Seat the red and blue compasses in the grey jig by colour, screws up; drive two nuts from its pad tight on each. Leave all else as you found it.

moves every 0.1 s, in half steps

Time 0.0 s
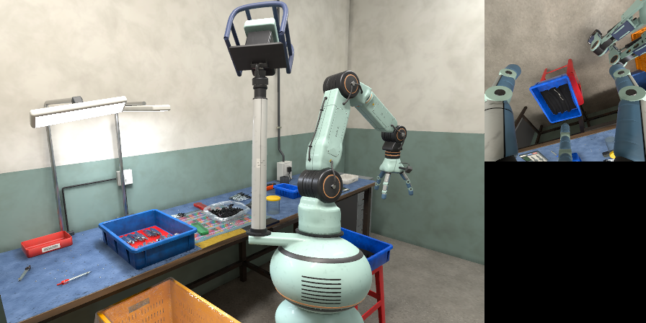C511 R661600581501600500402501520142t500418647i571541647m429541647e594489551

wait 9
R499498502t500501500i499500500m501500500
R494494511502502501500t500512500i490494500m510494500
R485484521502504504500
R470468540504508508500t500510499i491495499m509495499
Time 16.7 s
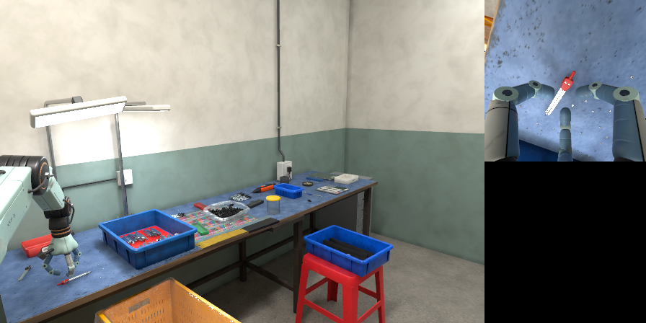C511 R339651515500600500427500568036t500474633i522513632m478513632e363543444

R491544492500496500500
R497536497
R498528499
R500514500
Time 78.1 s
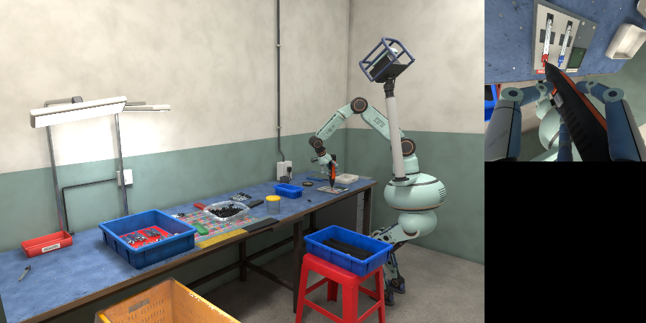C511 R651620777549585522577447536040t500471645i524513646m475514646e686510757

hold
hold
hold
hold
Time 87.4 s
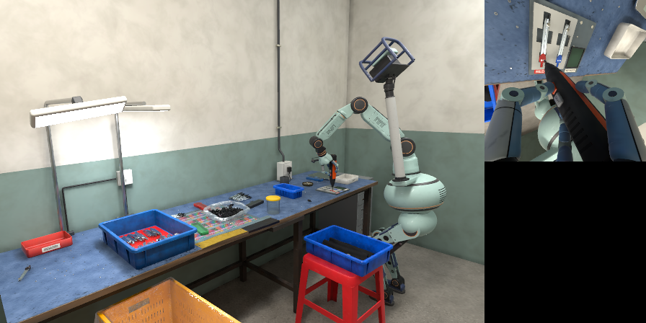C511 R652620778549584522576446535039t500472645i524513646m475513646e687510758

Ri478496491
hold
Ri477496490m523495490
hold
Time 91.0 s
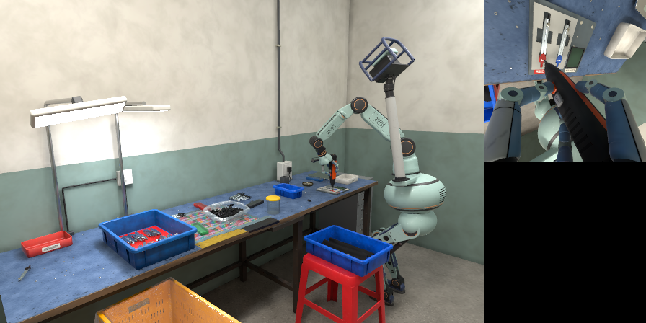C511 R652620778549584522576446535040t500472645i524513646m475513646e687510758

Ri476497490
hold
hold
hold
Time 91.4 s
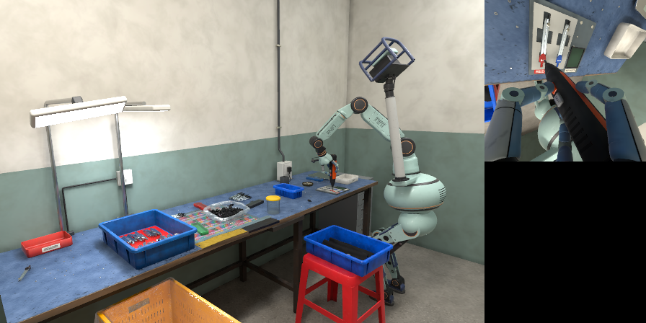C511 R652620778549584522576446535040t500472645i524513646m475513646e687510758

hold
hold
hold
hold
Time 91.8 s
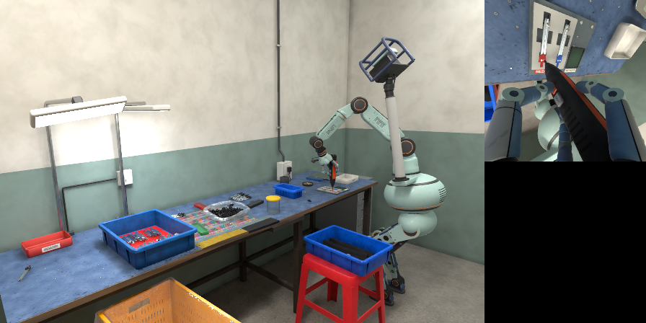C511 R652620778549584522576446535040t500472645i524513646m475513646e687510758

hold
hold
hold
hold
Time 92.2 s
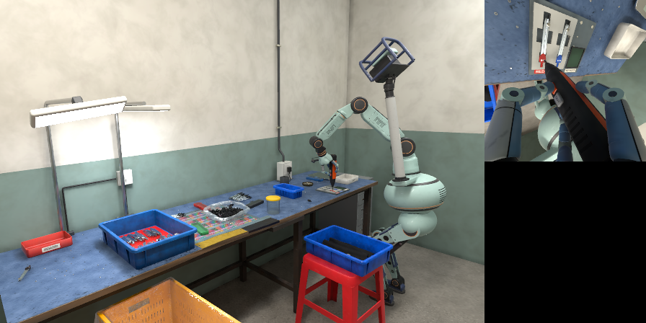C511 R652620778549584522576446535040t500472645i524513646m475513646e687510758

hold
hold
hold
hold
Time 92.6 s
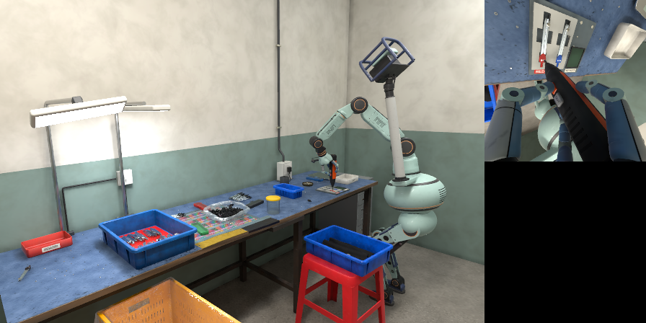C511 R652620778549584522576446535040t500472645i524513646m475513646e687510758

Rt500502499
hold
hold
hold
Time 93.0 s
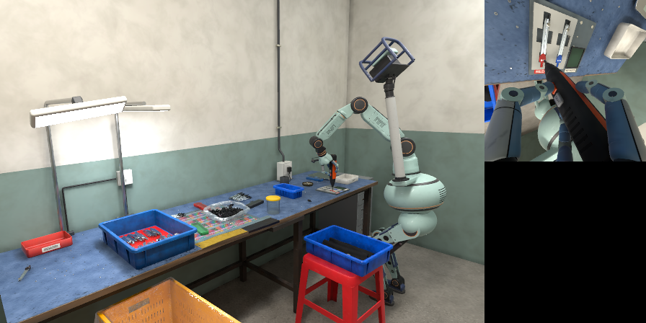C511 R652620778549584522576446535040t500472645i524513646m475513646e687510758

hold
hold
hold
R500500500
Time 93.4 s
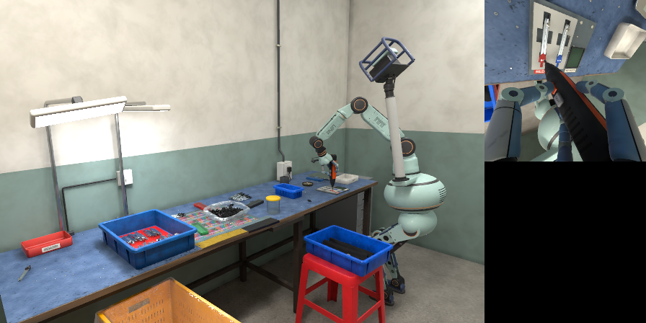C511 R652620778549584522576446535040t500472645i524513646m475513646e687510758

hold
R500500500
Rm524496490
R498500499
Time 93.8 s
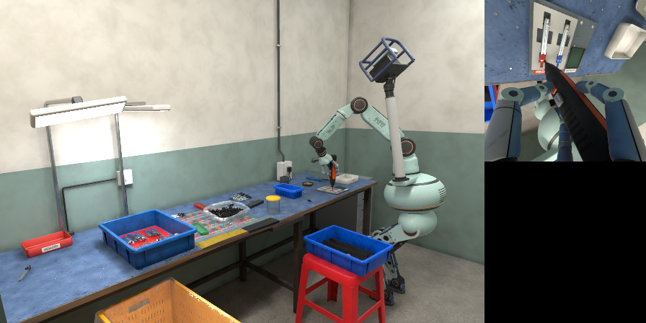C511 R652620778549584522576446535040t500472645i524513646m475513646e686510758

Rt500502500
R500500500
hold
R500500500
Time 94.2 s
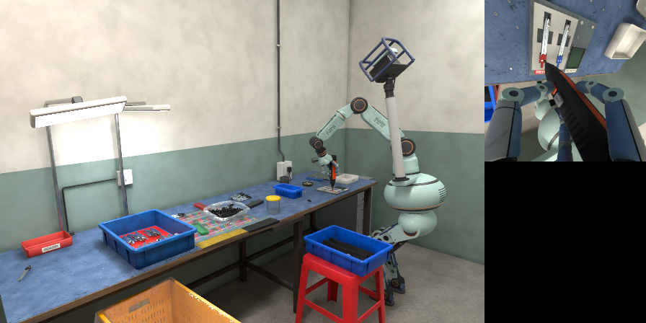C511 R652620778549584522576446535040t500472645i524513646m475513646e686510758

R500502500
hold
hold
hold
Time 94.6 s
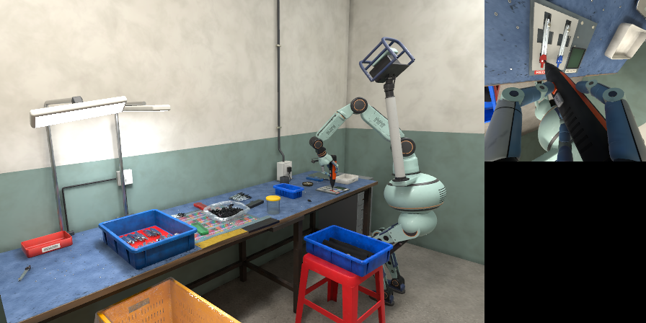C511 R652621778549584522576446535040t500472645i524513646m475513646e686510758

hold
hold
hold
hold
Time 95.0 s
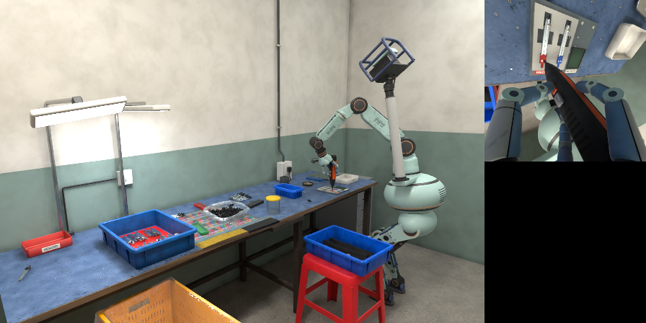C511 R652621778549584522576446535040t500472645i524513646m476514646e686510758

hold
Rt500500499i480497492m519496492
R502496501t500499500i483498494m516497494
R504486508t500498500i486499495m514498495
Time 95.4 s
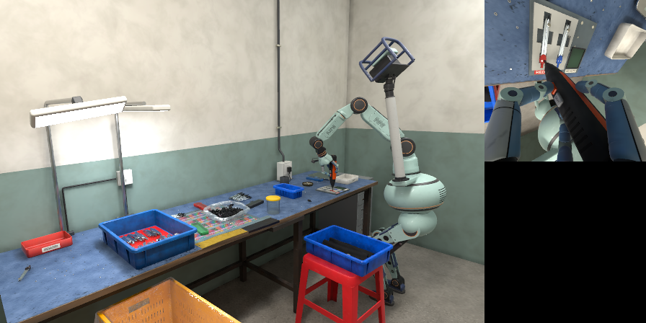C511 R653620778549584522576446535041t500471645i524513646m475513646e686510758

R509476520i487499496m513498496
R519482547i488499496m512499496
R528492570t500499501i489499497m511499497
R532498581499500502500i490499497m510499497
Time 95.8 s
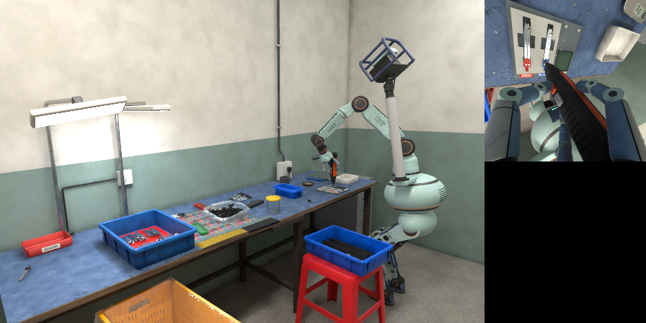C511 R657618789549584522577446535043t500469646i525513646m475514646e690508762

R532500578
R526508560
R517514540i491499497m509499497
R506510518
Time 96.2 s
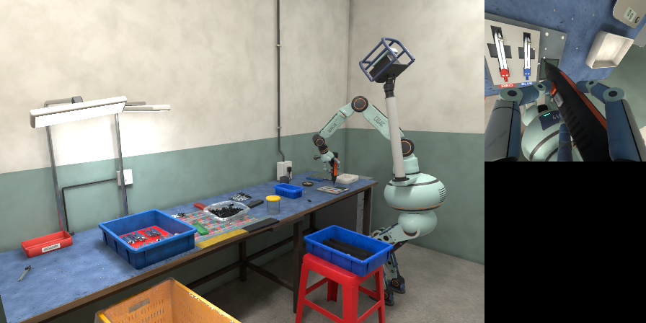C511 R662620801548585522577447536043t500468646i525513646m475514646e692508768

R501504506
hold
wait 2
R500502500i491500497
R499506502
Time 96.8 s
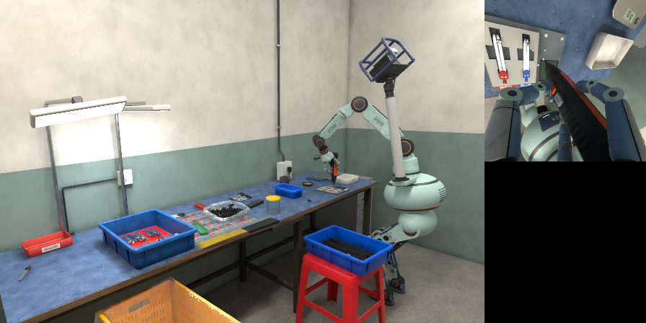C511 R662621801548585522577447536043t500468646i525513646m475514646e692508768

R497508500
R498506499
R500504500
R500502500
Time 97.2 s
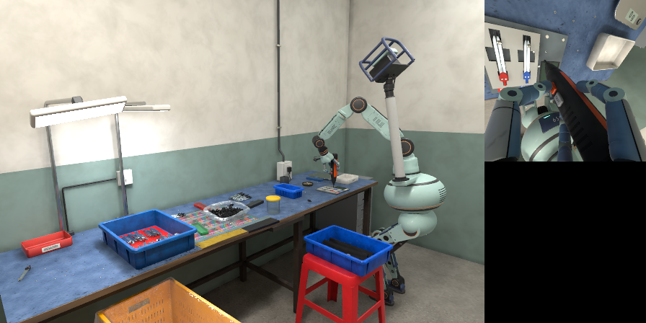C511 R662622802548585522577447536043t500468646i525514646m475514646e691509768

hold
R500498500
R500488500
R500476497
